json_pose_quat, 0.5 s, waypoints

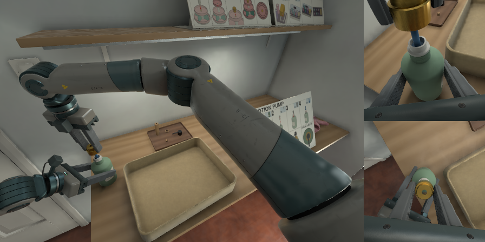R 574 204 200, 10 -4 -99, -40 -92 0, 38. L 581 198 65, 58 -58 -57, -71 -71 0, 71. Head -14 36. Camera 140 -18 586, 78 -20 -59, -24 -97 0
{"right": {"position": [0.574, 0.204, 0.200], "rotation": [0.010, 0.977, -0.205, 0.052], "gripper": 0.038}, "left": {"position": [0.581, 0.198, 0.065], "rotation": [0.178, 0.819, -0.337, 0.428], "gripper": 0.071}, "head": [-0.244, 0.627]}

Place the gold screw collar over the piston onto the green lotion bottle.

{"right": {"position": [0.575, 0.204, 0.185], "gripper": 0.032}, "left": {"position": [0.580, 0.197, 0.065], "rotation": [0.179, 0.820, -0.337, 0.427], "gripper": 0.061}, "head": [-0.241, 0.627]}
